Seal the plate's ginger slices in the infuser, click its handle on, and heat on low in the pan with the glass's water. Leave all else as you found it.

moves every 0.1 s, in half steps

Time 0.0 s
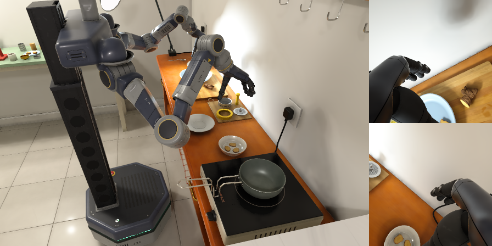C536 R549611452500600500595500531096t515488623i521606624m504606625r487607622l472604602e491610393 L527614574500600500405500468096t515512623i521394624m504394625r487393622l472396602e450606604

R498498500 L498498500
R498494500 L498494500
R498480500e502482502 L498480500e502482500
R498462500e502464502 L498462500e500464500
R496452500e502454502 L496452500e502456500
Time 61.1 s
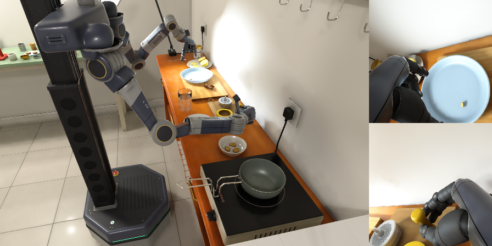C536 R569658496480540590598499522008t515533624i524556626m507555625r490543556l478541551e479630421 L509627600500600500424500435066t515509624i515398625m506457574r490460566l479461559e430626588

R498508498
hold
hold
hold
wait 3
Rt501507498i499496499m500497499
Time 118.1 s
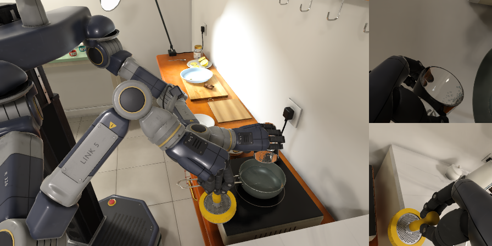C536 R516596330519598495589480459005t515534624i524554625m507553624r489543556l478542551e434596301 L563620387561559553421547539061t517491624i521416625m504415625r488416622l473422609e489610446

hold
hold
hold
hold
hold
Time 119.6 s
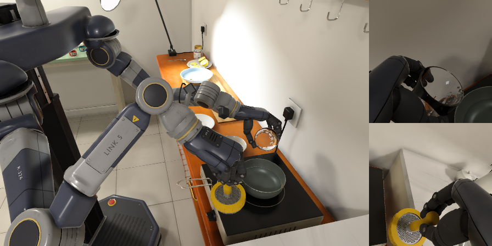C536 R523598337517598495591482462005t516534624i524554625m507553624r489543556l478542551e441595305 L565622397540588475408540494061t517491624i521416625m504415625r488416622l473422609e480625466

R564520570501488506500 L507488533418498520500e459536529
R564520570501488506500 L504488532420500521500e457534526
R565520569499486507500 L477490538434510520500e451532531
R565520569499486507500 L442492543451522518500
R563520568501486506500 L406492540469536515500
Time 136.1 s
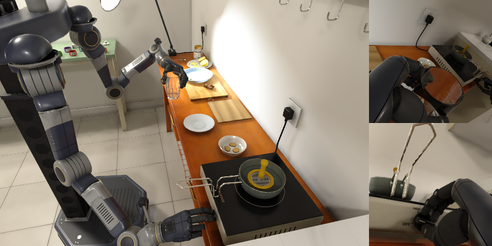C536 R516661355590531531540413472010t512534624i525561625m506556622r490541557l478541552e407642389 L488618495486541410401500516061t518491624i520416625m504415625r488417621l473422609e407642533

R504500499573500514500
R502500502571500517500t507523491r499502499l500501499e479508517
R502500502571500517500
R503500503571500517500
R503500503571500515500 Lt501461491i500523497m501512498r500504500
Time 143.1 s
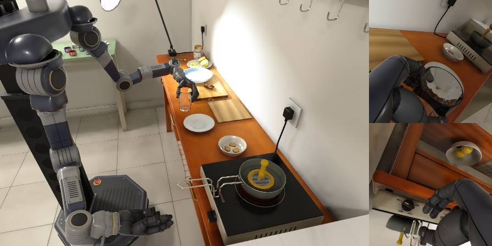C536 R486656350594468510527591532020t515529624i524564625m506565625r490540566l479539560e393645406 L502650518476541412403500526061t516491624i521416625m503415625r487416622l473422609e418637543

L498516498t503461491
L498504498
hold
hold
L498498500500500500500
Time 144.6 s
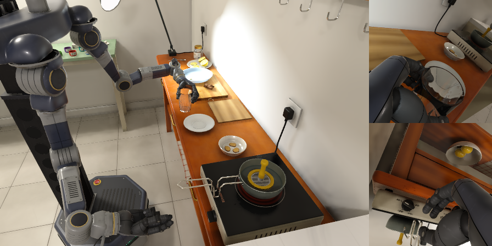C536 R486656350594468510527591532020t515529624i524564625m506565625r490540566l479539560e393645406 L502652518477541412403500526062t518492624i521415625m504415626r488416622l473422609e418637542

Lt500502500i500499500m500498500r500498500l500498500
Lt501502500i500497500m500497500r500497500l500496500
Lt501503500i500496500m500496500r500496500l500495500
Lt500509499i500491500m500491500r500491500l500486498
Lt498516499i500488501m500485500r500485500l500482495
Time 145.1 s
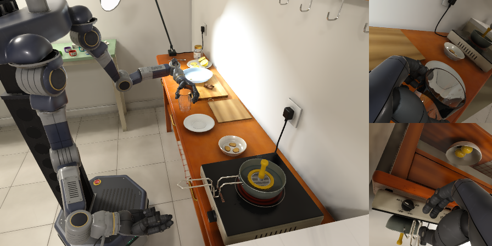C536 R486656350594468510527591532020t515529624i524564625m506565625r490540566l479539560e393645406 L502652518477541412403500526079t518500624i521407626m504407626r487408622l472410608e418637542

Lt497512500i500490500m500490500r500489500
Lt498504500r500494500
hold
L502494516t500498501l500499500
L509486541
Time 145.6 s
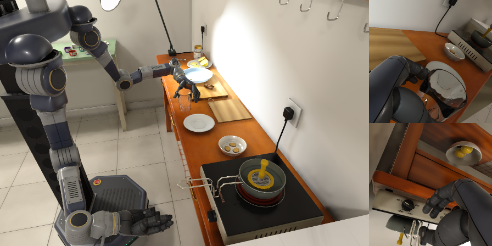C536 R486656350594468510527591532020t515529624i524564625m506565625r490540566l479539560e393645406 L502651521477541412403500526092t515508624i521404627m504399626r487399622l472399604e418636543

L513476559t500499500
L514468562
L514448562
L514426560
L511426547
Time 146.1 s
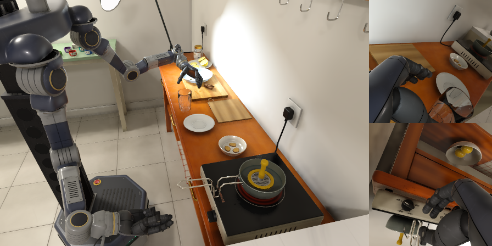C536 R486656350594468510527591532020t515529624i524564625m506565625r490540566l479539560e393645406 L507637538477541412403500525091t515507624i521404627m504399626r487399622l472399604e426628553

L507442529
L503466514
hold
hold
hold
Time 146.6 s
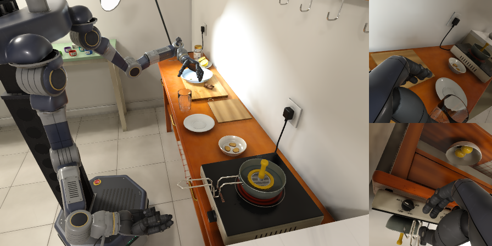C536 R486656350594468510527591532020t515529624i524564625m506565625r490540566l479539560e393645406 L508631541477541412403500526091t515507624i521404627m504399626r487399622l472399604e429624556

hold
L498498498
hold
L498498498
hold
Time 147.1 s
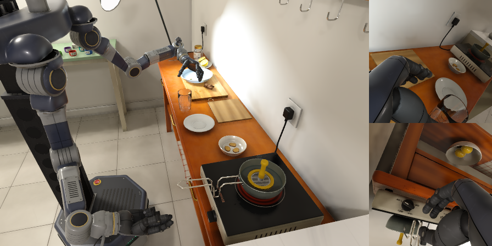C536 R486656350594468510527591532020t515529624i524564625m506565625r490540566l479539560e393645406 L508631540477541412403500526091t515507624i521404627m504399626r487399622l472399604e429624556

hold
hold
hold
hold
hold
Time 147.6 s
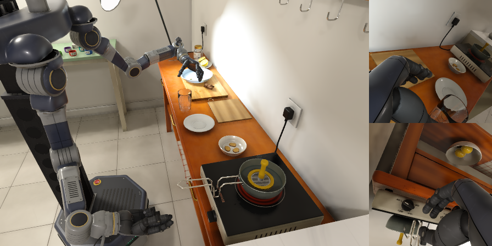C536 R486656350594468510527591532020t515529624i524564625m506565625r490540566l479539560e393645406 L508631540477541412403500526091t515507624i521404627m504399626r487399622l472399604e429624556

hold
hold
hold
hold
hold
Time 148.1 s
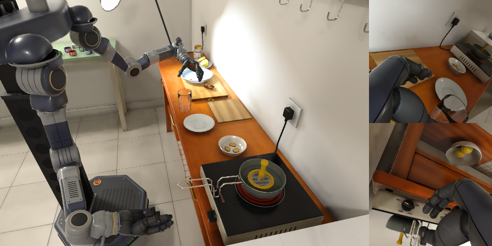C536 R486656350594468510527591532020t515529624i524564625m506565625r490540566l479539560e393645406 L508631540477541412403500526091t515507624i521404627m504399626r487399622l472399604e429624556

hold
hold
hold
hold
hold
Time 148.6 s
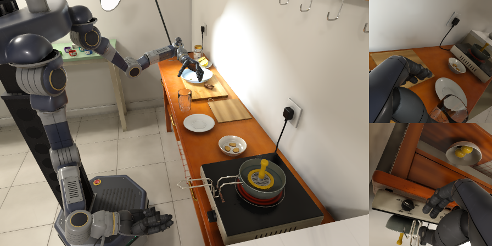C536 R486656350594468510527591532020t515529624i524564625m506565625r490540566l479539560e393645406 L508631540477541412403500526091t515507624i521404627m504399626r487399622l472399604e429624556

done
